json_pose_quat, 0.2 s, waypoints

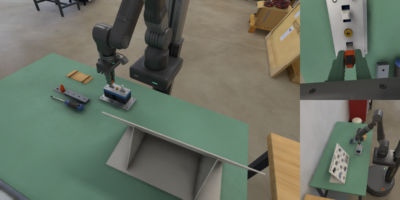R 390 -83 116, 1 -1 -100, 100 4 1, 15. Base. Camera 852 330 612, -64 -28 -71, -46 88 7
{"arm": {"position": [0.390, -0.083, 0.116], "rotation": [0.004, 0.693, 0.721, 0.000], "gripper": 0.015}, "base": [0.000, 0.000, 0.000]}

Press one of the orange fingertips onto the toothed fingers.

{"arm": {"position": [0.391, -0.084, 0.115], "gripper": 0.030}}
